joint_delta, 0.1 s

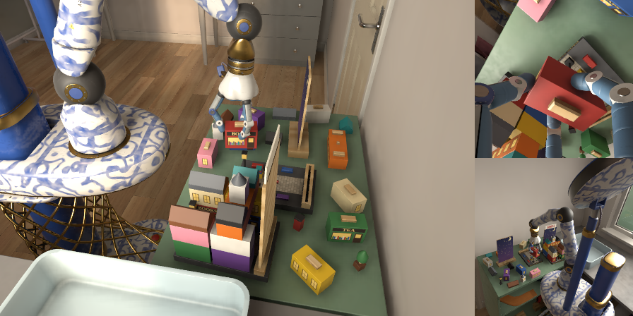R joints -14 14 -13 116 -2 55 -1, 427 -5 168, -8 -9 -99, 99 6 -9, 46, tips 0 -31 147, 27 15 147, -27 16 147. Torso joints 480. Base. Camera 490 -687 649, -7 76 -65, 100 8 -1

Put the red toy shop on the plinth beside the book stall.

R464561472426539523588486t500503499i491496497m508497498
